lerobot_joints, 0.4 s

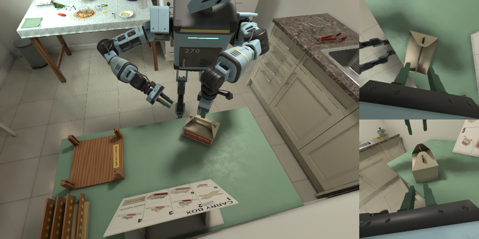R joints 68 71 -60 121 -70 29 -43, 466 -187 124, 37 82 -44, 91 -41 0, 22. L joints 134 -3 -115 54 -58 84 115, 580 -10 205, 0 1 -100, 91 -42 -1, 45. Torso joints 442. Base. Camera 1087 -153 873, -57 2 -82, 1 100 2
{"right_j1.pos": 67.8, "right_j2.pos": 71.1, "right_j3.pos": -59.5, "right_j4.pos": 120.7, "right_j5.pos": -70.4, "right_j6.pos": 29.0, "right_j7.pos": -42.7, "right_grip.pos": 20, "left_j1.pos": 133.6, "left_j2.pos": -3.1, "left_j3.pos": -115.1, "left_j4.pos": 54.0, "left_j5.pos": -57.7, "left_j6.pos": 83.6, "left_j7.pos": 115.3, "left_grip.pos": 41, "t1.pos": 442.3, "forward.pos": 0.0, "left.pos": 0.0, "turn_left.pos": 0.0}

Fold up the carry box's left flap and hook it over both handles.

{"done": true}
